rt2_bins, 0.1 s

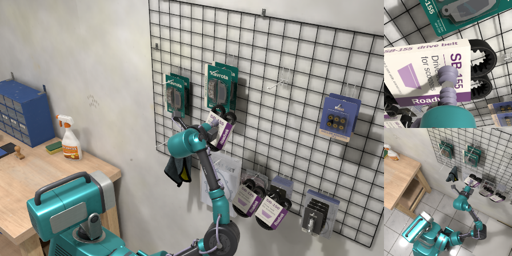R 458 -199 1489, 100 3 -5, 6 -20 98, 0. Camera -406 -743 2042, 70 52 -49, 60 -80 0

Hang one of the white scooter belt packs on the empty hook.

0 127 143 117 127 129 128 255
